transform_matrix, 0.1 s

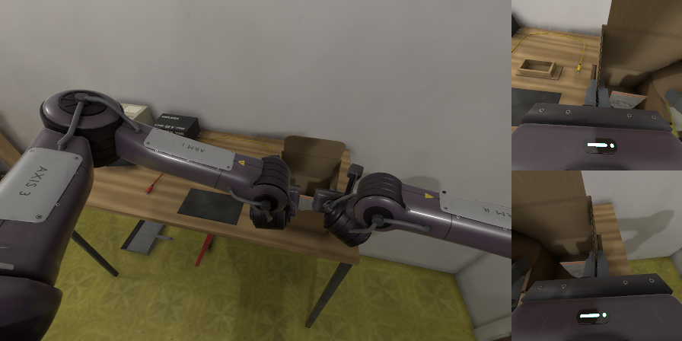R 574 -96 141, 83 -2 -55, -3 -100 -1, 2. L 575 53 141, 85 2 -53, 3 -100 2, 2. Base. Head 13 44. Camera 136 18 616, 70 16 -70, 22 -97 0
right matrix: 0.553 -0.031 0.833 0.574 -0.025 -0.999 -0.021 -0.096 0.833 -0.009 -0.553 0.141; gripper: 0.002
left matrix: 0.528 0.034 0.849 0.575 0.031 -0.999 0.021 0.053 0.849 0.016 -0.529 0.141; gripper: 0.002
base: 0.000 0.000 0.000
head: 0.225 0.769

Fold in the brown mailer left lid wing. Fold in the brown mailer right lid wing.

right matrix: 0.433 -0.029 0.901 0.568 -0.030 -0.999 -0.018 -0.095 0.901 -0.019 -0.434 0.128; gripper: 0.003
left matrix: 0.407 0.031 0.913 0.570 0.026 -0.999 0.022 0.052 0.913 0.015 -0.407 0.127; gripper: 0.003
